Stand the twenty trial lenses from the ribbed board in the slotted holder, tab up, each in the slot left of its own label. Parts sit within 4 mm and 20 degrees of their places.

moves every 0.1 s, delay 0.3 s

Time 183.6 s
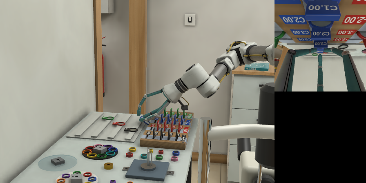C514 R504626644428567515449463422020t500481699i514510700m489506698e616566700

R509485497495500476500
R510487496495500476500
R511488496495500476500
R512489495495500477500
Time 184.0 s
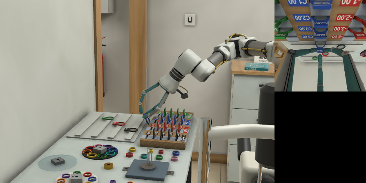C514 R507623644445583511442472424020t500481699i514510700m489506698e612557699

R514490495495500477500
R515490494495500479500
R512490495498500489500
R508490496500500500500
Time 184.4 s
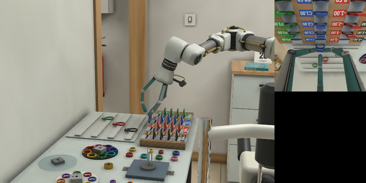C514 R512621643468595507436484425020t500481699i514510700m489506698e606549695

R504492498501500506500
R502494499501500505500
hold
hold
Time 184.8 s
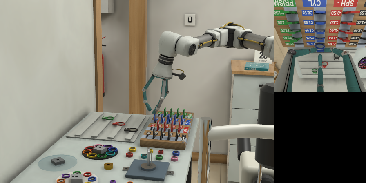C514 R515618642475597505435487425020t500481699i514510700m489506698e606547695

hold
hold
R501499499500498499500
R501501499499495498500e502499501
